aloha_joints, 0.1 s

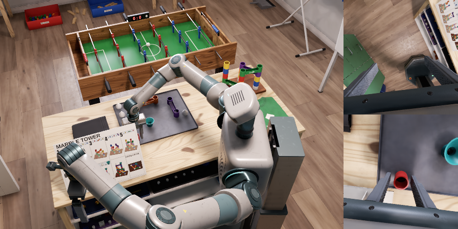R joints 83 60 -109 98 -97 66 109, 567 -423 31, 0 0 -100, -93 -37 0, 54. L joints 131 36 -113 81 121 -98 41, 629 272 500, 0 0 -100, 0 -100 0, 128. Torso joints 736. Base. Camera 295 916 1610, 3 -70 -72, -100 -3 -2
[2.287, 0.629, -1.981, 1.421, 2.118, -1.702, 0.710, 1.00, 1.452, 1.046, -1.897, 1.711, -1.702, 1.158, 1.899, 0.43, 0.736, 0.000, 0.000, 0.000]

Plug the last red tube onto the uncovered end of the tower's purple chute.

[2.287, 0.629, -1.981, 1.420, 2.118, -1.702, 0.710, 1.00, 1.447, 1.048, -1.896, 1.711, -1.706, 1.149, 1.899, 0.14, 0.736, 0.000, 0.000, 0.000]
